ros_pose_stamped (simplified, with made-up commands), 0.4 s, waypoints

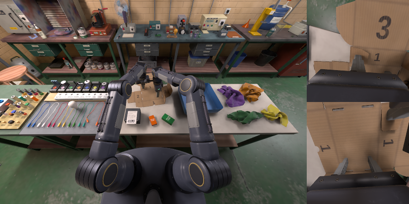R 633 -30 14, 0 0 -100, 98 18 0, 61. L 697 93 19, 8 2 -100, 18 -98 0, 0. Base. Head 0 54. Camera 44 0 691, 59 0 -81, 0 -100 0
right_pose: {position: {x: 0.6335, y: -0.0299, z: 0.0144}, orientation: {x: 0.640, y: 0.768, z: 0.001, w: 0.002}}
right_gripper: {position: 0.0614}
left_pose: {position: {x: 0.6970, y: 0.0930, z: 0.0193}, orientation: {x: -0.995, y: -0.092, z: -0.041, w: 0.004}}
left_gripper: {position: 0.0000}
base: {forward: 0.0000, left: 0.0000, turn_left: 0.000}
head: {pan: 0.001, tilt: 0.943}

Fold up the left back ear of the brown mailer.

right_pose: {position: {x: 0.6294, y: -0.0309, z: -0.0040}, orientation: {x: 0.639, y: 0.769, z: -0.001, w: 0.003}}
right_gripper: {position: 0.0628}
left_pose: {position: {x: 0.6809, y: 0.1327, z: 0.0492}, orientation: {x: -0.995, y: -0.092, z: -0.036, w: 0.004}}
left_gripper: {position: 0.0004}
base: {forward: 0.0000, left: -0.0001, turn_left: 0.000}
head: {pan: -0.001, tilt: 0.943}
